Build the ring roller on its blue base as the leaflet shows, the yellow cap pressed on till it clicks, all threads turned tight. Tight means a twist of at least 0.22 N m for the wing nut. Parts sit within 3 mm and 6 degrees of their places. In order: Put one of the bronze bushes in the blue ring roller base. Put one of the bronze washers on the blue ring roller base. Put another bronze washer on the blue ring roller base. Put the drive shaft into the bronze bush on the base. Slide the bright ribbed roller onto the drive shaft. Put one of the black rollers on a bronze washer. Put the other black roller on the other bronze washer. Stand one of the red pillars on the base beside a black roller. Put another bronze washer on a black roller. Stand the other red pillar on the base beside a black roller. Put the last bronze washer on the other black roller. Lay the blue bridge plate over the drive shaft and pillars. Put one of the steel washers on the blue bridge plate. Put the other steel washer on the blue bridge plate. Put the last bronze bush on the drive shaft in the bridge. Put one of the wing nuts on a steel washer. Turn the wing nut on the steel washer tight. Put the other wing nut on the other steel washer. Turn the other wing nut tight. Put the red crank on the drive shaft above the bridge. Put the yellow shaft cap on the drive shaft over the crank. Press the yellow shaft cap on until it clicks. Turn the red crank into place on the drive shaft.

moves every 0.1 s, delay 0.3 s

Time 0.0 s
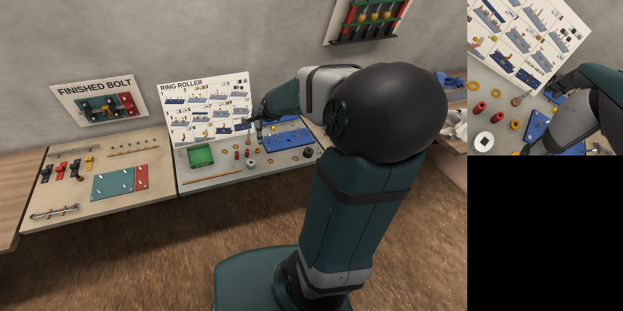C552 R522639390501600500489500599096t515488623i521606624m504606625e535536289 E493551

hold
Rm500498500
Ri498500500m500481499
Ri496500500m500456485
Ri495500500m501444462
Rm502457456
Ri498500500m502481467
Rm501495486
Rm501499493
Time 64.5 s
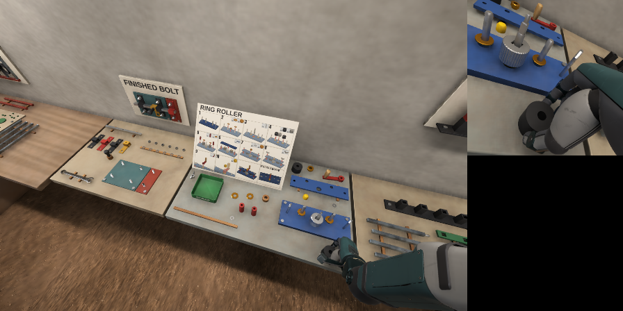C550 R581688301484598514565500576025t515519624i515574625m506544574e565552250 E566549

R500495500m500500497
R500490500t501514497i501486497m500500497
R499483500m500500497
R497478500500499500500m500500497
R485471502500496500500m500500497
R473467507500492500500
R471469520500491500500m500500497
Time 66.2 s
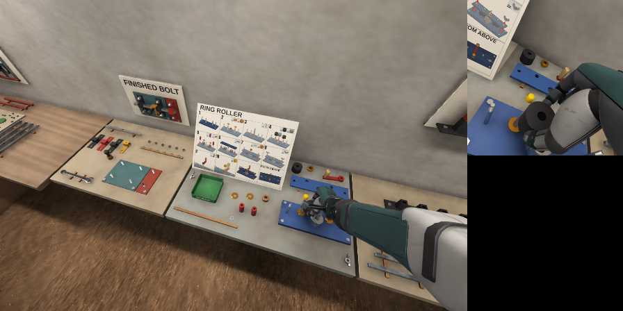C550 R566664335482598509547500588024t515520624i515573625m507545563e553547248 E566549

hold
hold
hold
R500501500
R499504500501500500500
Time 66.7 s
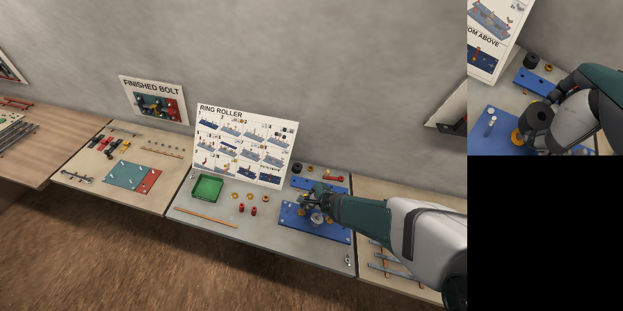C550 R566667338482598510546500589024t515520624i515573625m507545563e553549250 E566549

R499506500
R500508500
R501511500
R500514500
R500515499
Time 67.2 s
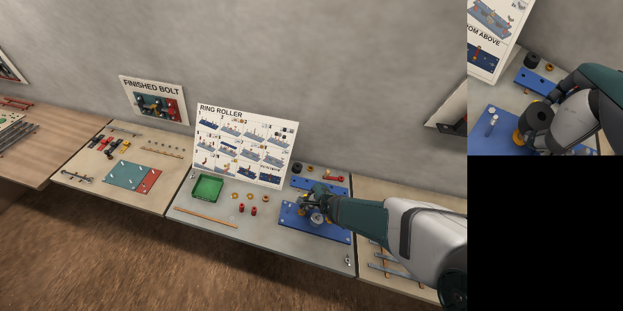C550 R566670338482598510546499589024t515520624i515573625m507545563e554550252 E566549

R500515500
R500515500
R500514500
R500510499
R500506500
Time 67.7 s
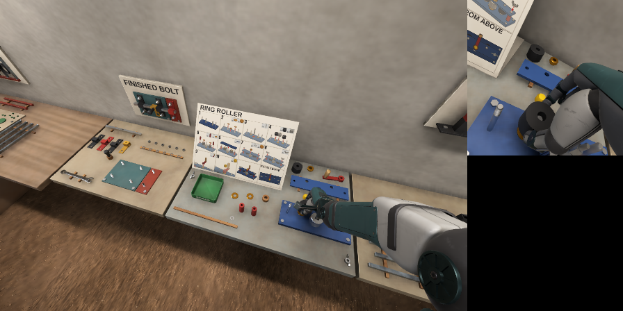C550 R566679338482598510546499589024t515520624i515573625m507545563e555555258 E566549

hold
hold
hold
R500499500t501510498i502490498
Rt500504500i500496500
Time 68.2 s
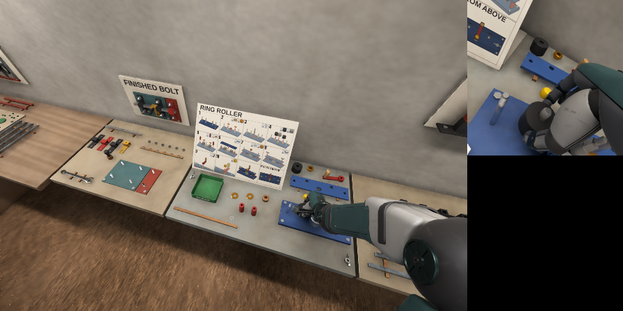C550 R566682338482598510546499589024t515520624i515573625m507545563e555557260 E566549

Rt500499500i500501500
Rt500497500i500503500
Rt500495500i500505500
Rt500494500i500507500m500499505
Rt500496500i500505500m500499506
Rt500499500m500500506
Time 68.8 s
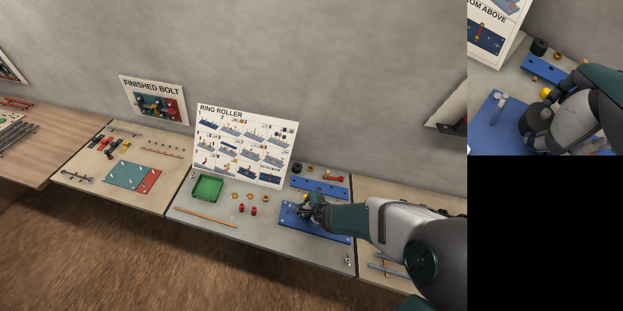C550 R566682338482598511546499589029t515517624i515576626m507545563e555557260 E566549

Rm500500506
R500497499m500500505
R500492499m500499504
R500486500
R500480502m500500501
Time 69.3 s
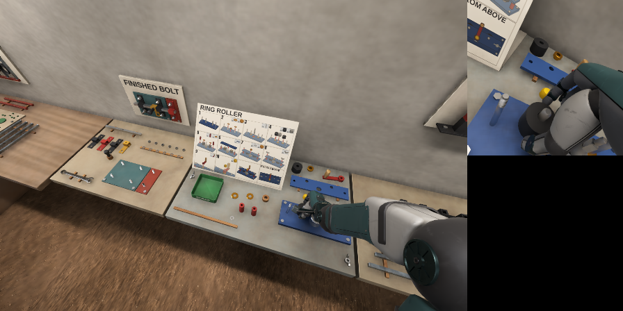C550 R566682338482598511546499589034t515513624i515581626m507544571e555557259 E566549

R502474511
R504472523500501501500
R505482537501502502500
R506495546501503503500
R507504549501503503500
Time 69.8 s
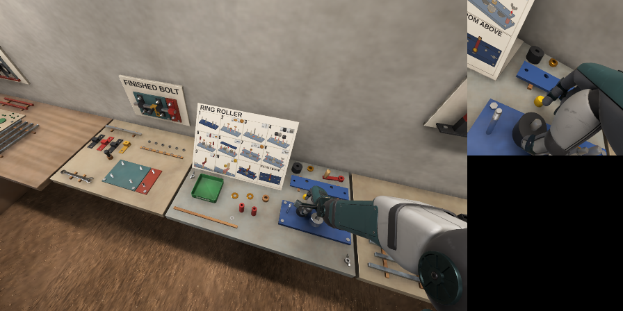C550 R566672341482598511546499589034t515513624i515581626m507543574e554553255 E566549

R508506550502503502500
R508508549502503502500
R508508550502503502500
R508509550502503502500
R508509548502503502500
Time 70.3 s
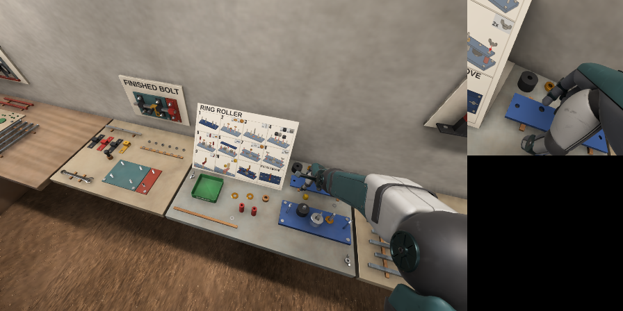C550 R570671366478597513551500586034t515513624i515581626m507544574e556566268 E566549

R506512541502503502500
R505515531502502502500
R503515517
R502512505
R501506500
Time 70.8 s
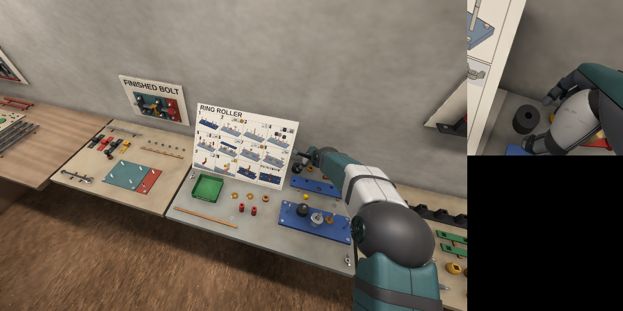C550 R573677391474595516555501583034t515513624i515581626m507544574e558587280 E566549

hold
R500500500
hold
R500501500
R499508500
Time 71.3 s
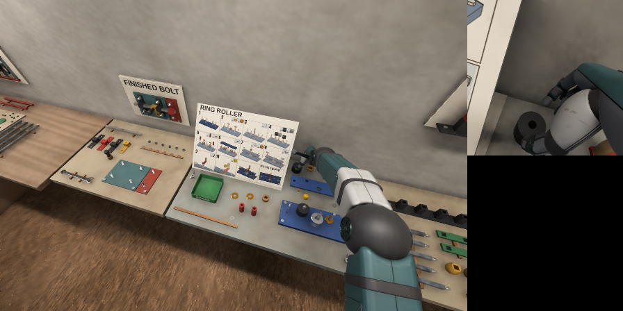C550 R574680393474595517555500583034t515513624i515581626m507544574e559590281 E566549

R499516501
R499519501
R500518500
R500510500
R500504500
hold
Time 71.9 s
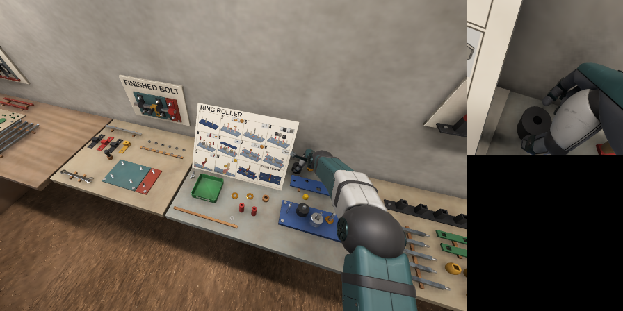C550 R574687393474595517555500583034t515513624i515581626m507544574e559595282 E566549

Rt500505500i500495500
hold
Ri500495500
Rt500504500i500494500
Rt500504500i500494500
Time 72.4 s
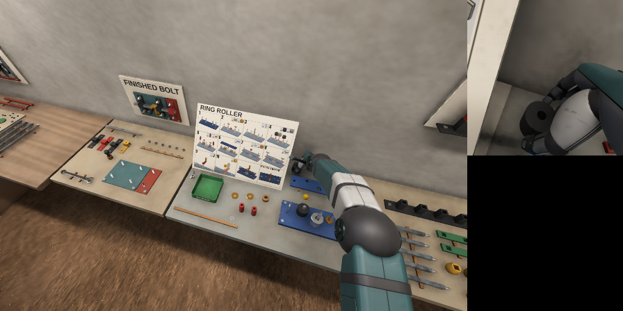C550 R573688393474595517555500583029t515517624i515577626m507544574e559596283 E566549

Rt501500500i500498500
Rt501505499i501494499
Rt501510498i502489498m500500497
R500499499t501513498i502486497
R500495499m500500497
R500490499m500500497
R502483495t501510498i501489498m500500497
R504480487500501500500t501512498i501488498m500500497
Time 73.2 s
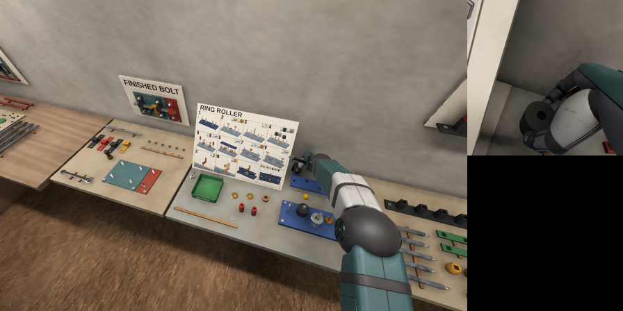C550 R573688393474595517555500583024t515519624i515573625m507544571e559596282 E566549

R508478472500502500500t501513498i501487498m500500497
R512479458500503500500t501514497m500500497
R514481450500504500500i502486497m500500497
R514482449499504500500m500500497
R514483449499504500500t501513498m500501498
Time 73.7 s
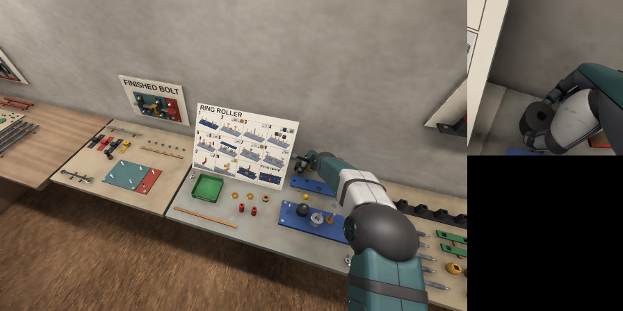C550 R576680385475595518557500582024t515519624i515573626m507544567e560580276 E566549

R514483449499505500500
R515483449499505500500
R515483449499505500500
R514483449499505500500
R514484450500506500500
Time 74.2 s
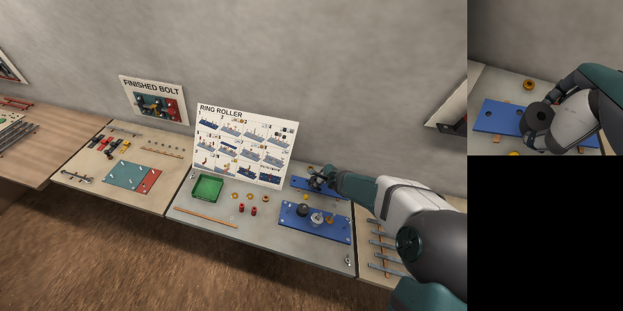C550 R583671358476595520564500577025t515519624i516572626m507545563e561559261 E566549

R513490455500505500500
R511497464499504500500
R507505479499503500500
R503509492
R501507499
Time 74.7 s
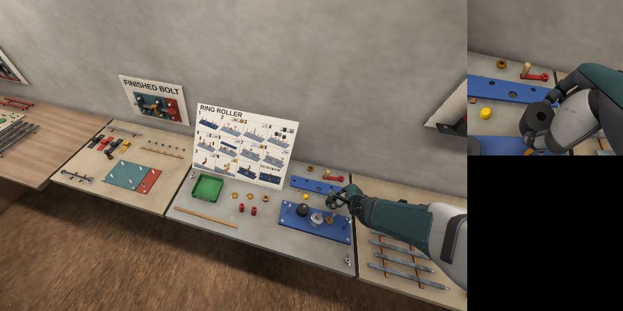C550 R589664333478595523571499571025t515519624i516572626m507545563e561548246 E566549

hold
hold
hold
R500501501499499500500
R501504501498499500500
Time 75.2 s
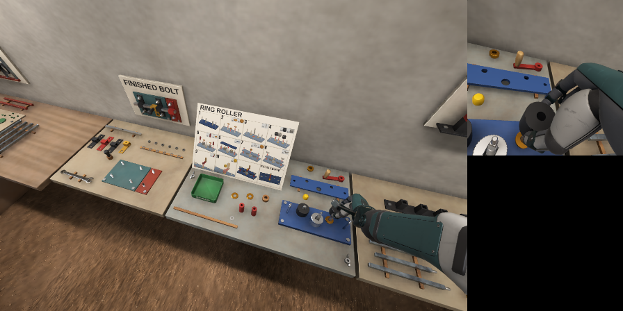C550 R591667330479595522572500570025t515519624i516572626m507545563e562548246 E566549

R501506501
R500507500
R500511500
R500514499
R500515500
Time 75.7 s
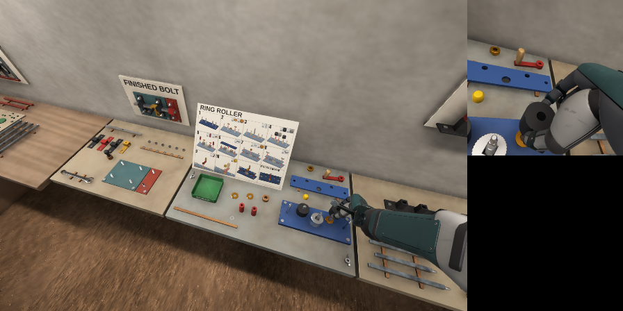C550 R591670330478595520571501570025t515519624i516572626m507545563e563550248 E566549

R500515500t502515497i501487497m500500499
R500515500
R500514499
R500510499
R500505500
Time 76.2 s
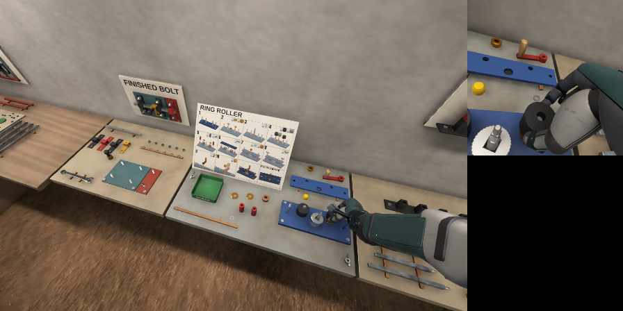C550 R591678330478595520571501570025t515519624i515572625m507545563e565554254 E566549

R500502500
hold
hold
hold
R500499500t501507499i501493499
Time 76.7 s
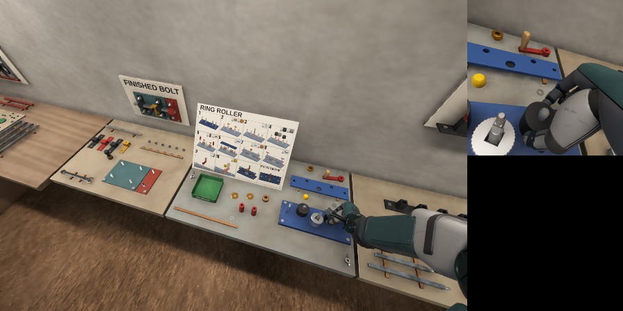C550 R591682330478595520571501570025t516519624i515572625m507545563e566557256 E566549

Rt500499500i500499500
Rt500498500i500502500
Rt500496500i500504500
Rt500495500i500508500m500499503
Rt500495500i500506500m500499506
Rt500498500m500500507
Rm500500506
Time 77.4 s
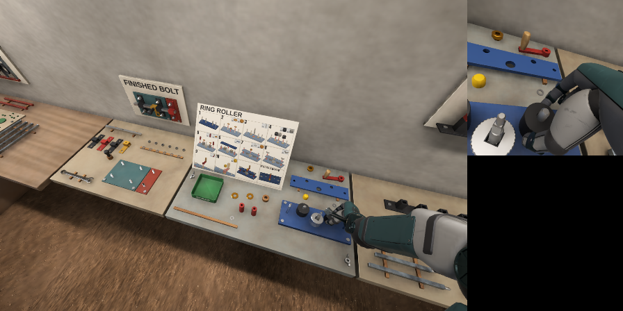C550 R591682330478595521571501570029t515516624i515576626m507545563e566556256 E566549

R500499499t500501500m500500506
R500496499
R500492500
R500488500
R500485500
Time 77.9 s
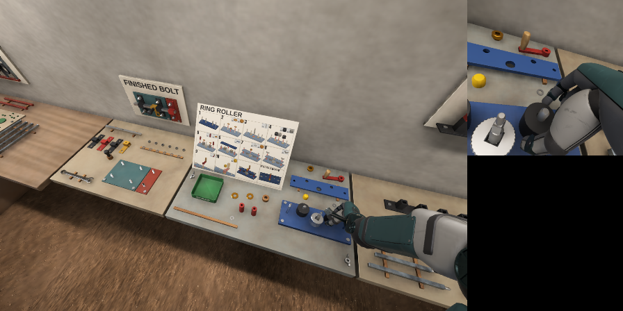C550 R591681330478595521571501570034t515513624i515581626m507544573e566556255 E566549

R500481499
R500484499
R500492500
hold
hold
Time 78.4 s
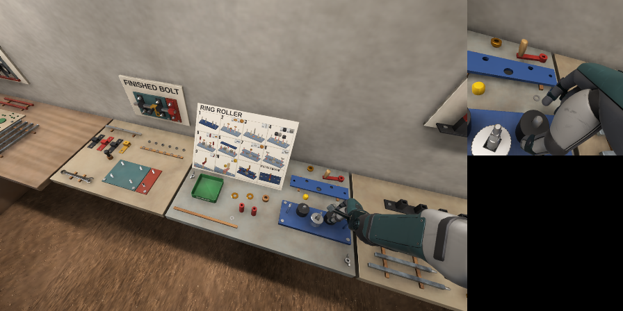C550 R591674330478595521571501570034t515513624i515581626m507544574e564551250 E566549

hold
Rt500499500i500501500
Rt500494501i500507501
Rt500485501i500516501
Rt500479499i500519499
Rt500481498i500517497
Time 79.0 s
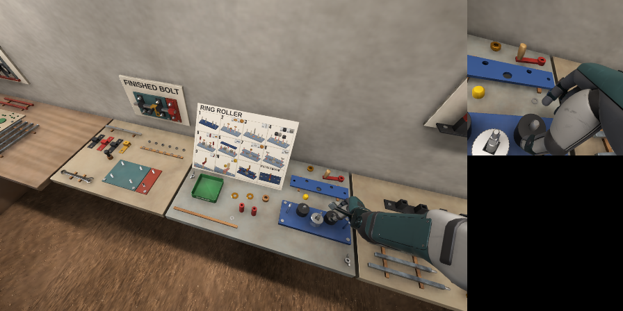C550 R591673330478595521571501570035t515513624i515581626m507544574e564551250 E566549

hold
hold
hold
hold
R491494501500497499500
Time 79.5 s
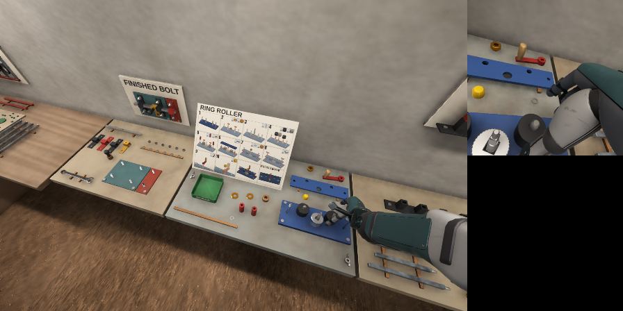C550 R591673330478595520571501570071t515488623i515605624m507544574e564551250 E566549

R481489503499494499500t500510501i500495501
R471492505499491498500t500516500i500488501
R465498506499490498500t500515498i500487501
R462502506499489498500t500511493i500487494
R461503506499489498500t500511487i500487487
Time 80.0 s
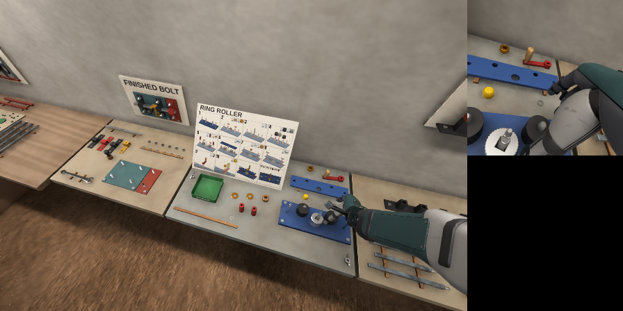C550 R584670331479596518566500575060t515497624i515599625m507544574e560549249 E566549

R460503507499488498500t500511485i501487483
R460503507498488498500t501512489i501490488
R460502507499488498500t501512494i501490494
R460502506499489498500t501509498i501490499
R460503506499489498500t501503499i501495500
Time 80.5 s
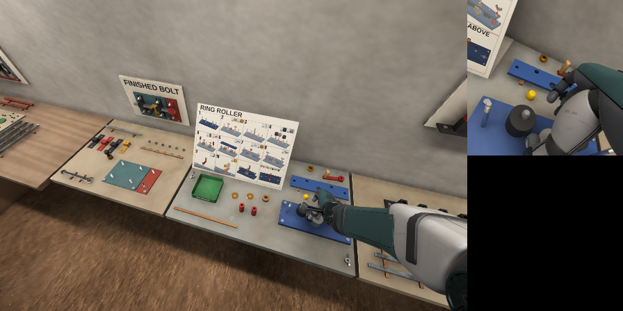C550 R564672334480597511548500588029t516516609i516577609m507544574e553550251 E566549

R460503506499488498500i500496500
R460502506500488498500t500499500i500498500
R460502506500489498500t500501500
R460503506500489498500t500502500
R460503506499489498500t500502499i501497499
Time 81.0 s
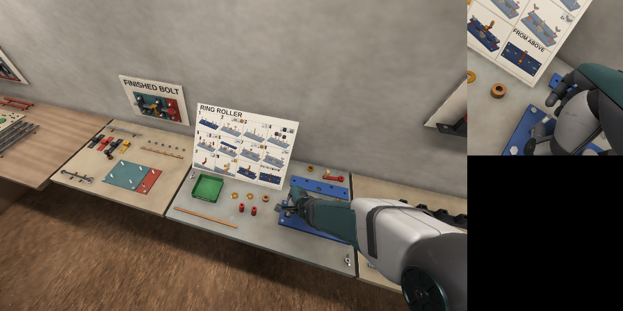C550 R542673338483598505527500596018t517523607i517568608m507544574e546551254 E566549

R460502506499489498500t500503500i500499500
R460502506500489498500t500502499i500498499
R460503505500489498500t500501500i499501500
R461504505500489498500i500501500
R464507505500490498500
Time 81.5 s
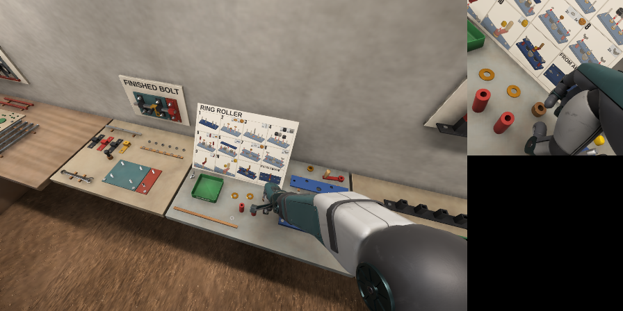C550 R524675341486599501509500600013t517526606i517566607m507544574e537554257 E566549

R470511504500492498500
R482512502
R493511500
R499507499
hold
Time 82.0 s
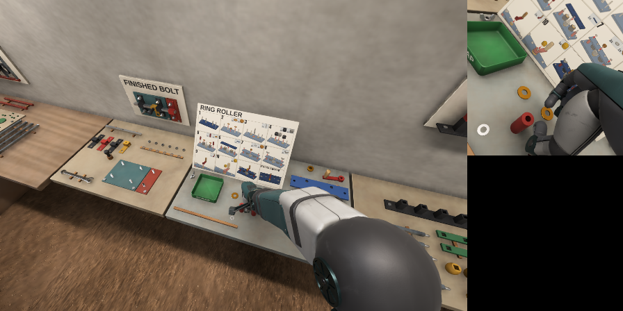C550 R508679343490599499493501600014t517527606i517567607m507544574e531558261 E566549

hold
R500500500500500500500
R500501500
R499507500
R498514500
R499518500
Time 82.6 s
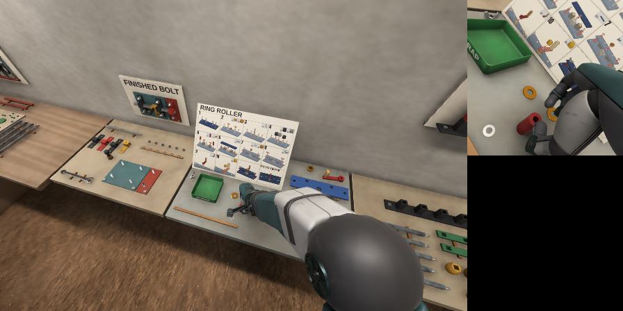C550 R508681343490599499493500600014t517527606i517567607m507544574e530560262 E566549

R500516500
R500509499
R500503500
hold
Rt500505500i500495500
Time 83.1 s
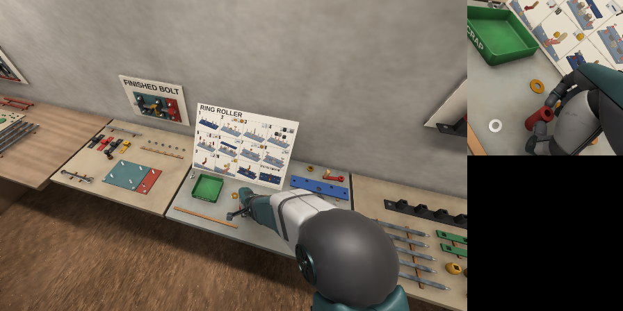C550 R507688343490599499493500600014t517527606i517567607m507544574e529564266 E566549

hold
hold
Ri501495500
Rt500499499i500499499
Rt501501499i501497499m500500498
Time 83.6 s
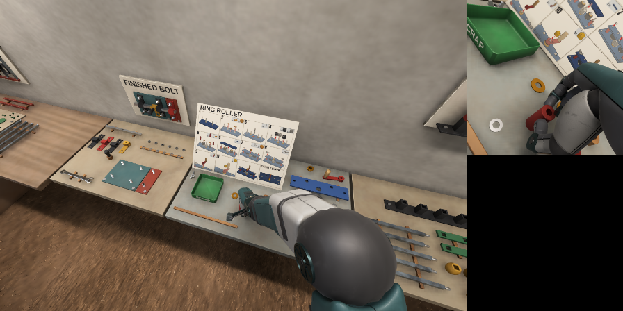C550 R507689344489599499493500600008t517530606i518563608m507544574e529564266 E566549

Rt501504498i501496497m500500497
Rm500500497
R500498499t501505498i501494498m500500497
R500492499t500505498m500500497
R500483500m500500497
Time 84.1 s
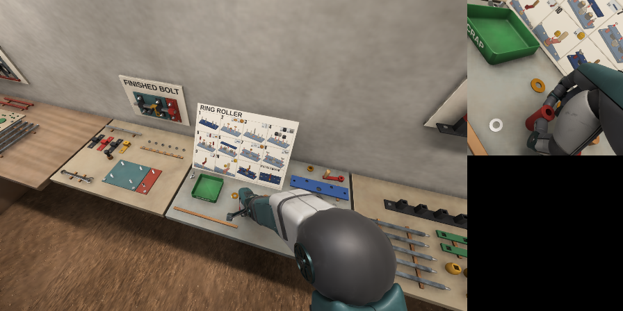C550 R507689343490599499493500600007t518531606i518561607m507544571e529564266 E566549

R502474500m500500497
R507468498500501500500
R523469495500504500500m500500497
R540474492500507500500
R550480489500509500500
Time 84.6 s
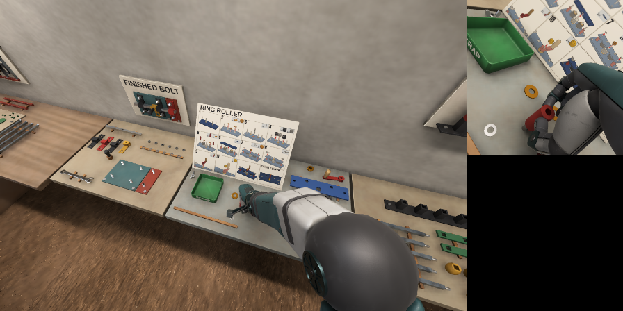C550 R509679343490599499494500600006t518531606i518561608m507544567e531558261 E566549

R553485489500510500500m500501498
R554487489500511500500
R555488489499511500500
R556488489499512500500
R556488489500512500500
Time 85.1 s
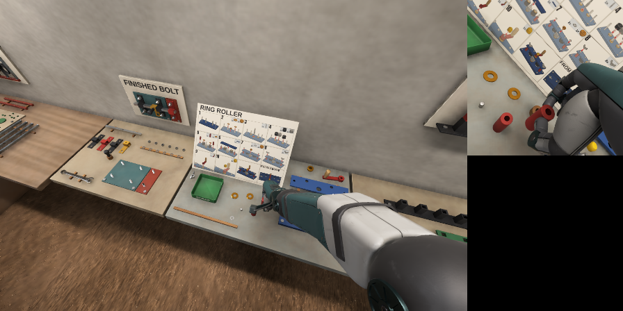C550 R535668337489599502513500599007t518531606i518561608m507545563e541549251 E566549

R556488488500511499500
R556488488500511499500
R556488489500512500500
R556488489500512500500
R557488488500512500500
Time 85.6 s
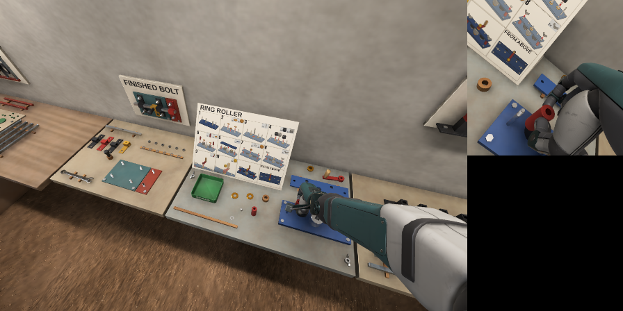C550 R561662332490599503531500595007t518531606i518561608m507545563e550544244 E566549

R557488488500512500500
R557490488500512500500
R554495488500511499500
R543509491500508499500
R529522494500505500500
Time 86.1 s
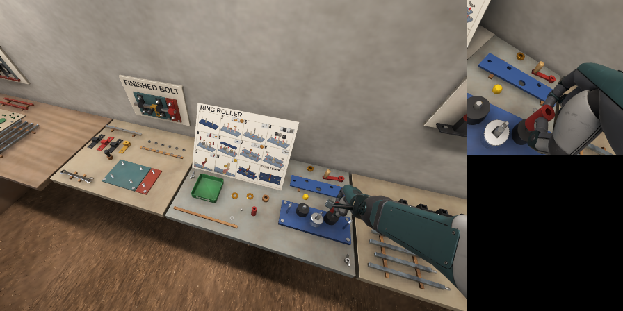C550 R592656325491599506554500584007t518531606i518561608m507545563e558543238 E566549

R515523497500503500500
R506516498
R501507498
hold
hold
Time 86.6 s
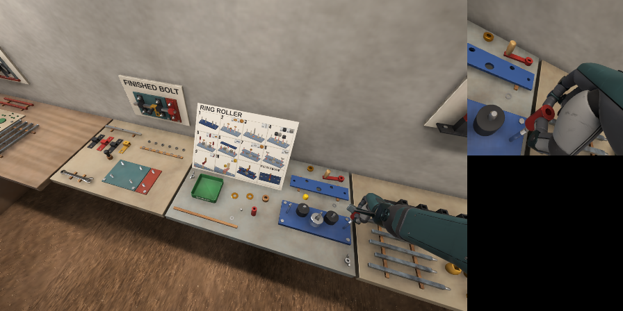C550 R602664323491599506559500580007t518532606i518562608m507545563e564546242 E566549

R501503499500500499500
R501506499501499499500
R500508499
R500509500
R500512500500500500500
R500516500
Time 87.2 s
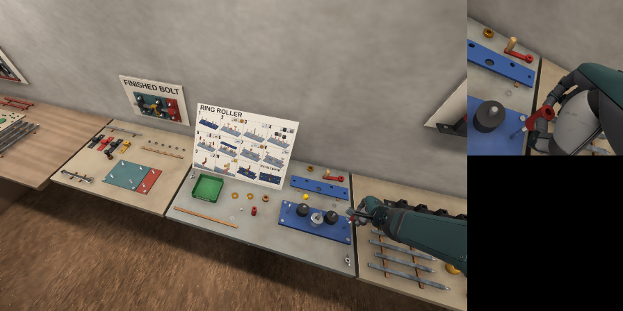C550 R602666323492599507559499581007t518532606i518562608m507545563e565548244 E566549

R500518500
R500519500
R500518500
R500518500
R500518500
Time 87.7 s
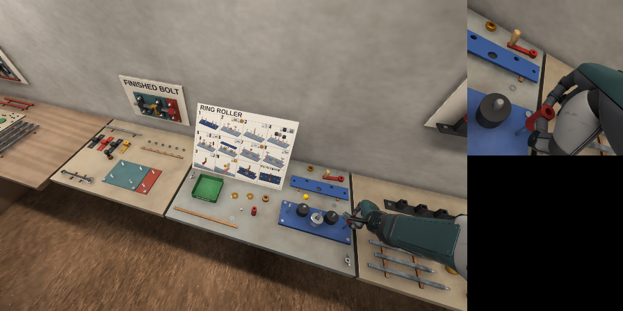C550 R602675323492599507559499581007t517532606i518562608m507545563e568552249 E566549

R501518500
R501513500
R500507500
R500502500
hold
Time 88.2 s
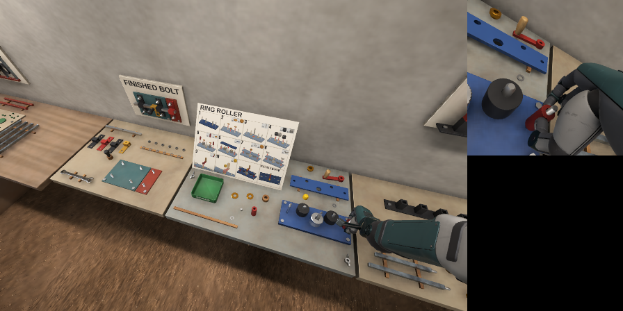C550 R602684323492599507559499581007t517531606i518561608m507545563e571557254 E566549

hold
Rt500502499i500497498
Rt499500500i500499500
Rt500498500i500502500
Rt500495501i500504500
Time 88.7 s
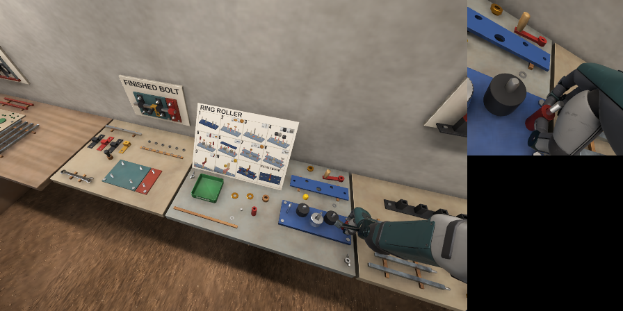C550 R602685323492599507559499581007t517531606i518562608m507545563e571557254 E566549

Rt500495500i500504500
Ri500503500
Rt500499500i499502500m500499505
Rt500501500m500498507
R500498500m500498508
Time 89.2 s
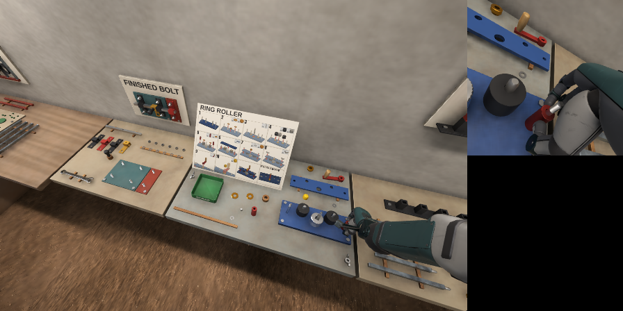C550 R602685323492599507559499581014t517526607i518566608m507545563e571557254 E566549

R500494500m500500506
R500487499
R500478499m500501502
R497467501
R492457503500498500500m499500501
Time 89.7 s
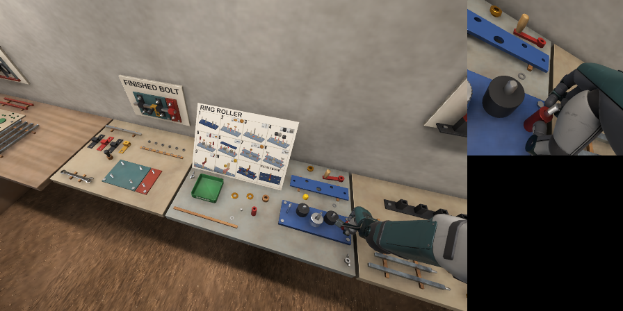C550 R602681322493599507559499581013t517527607i517567608m507543573e570556253 E566549

R479460508500495500500t499495500i499505499
R463476515500491500500m500500501
R452493521500489500500
R447505523500488500500
R446510522501488500500
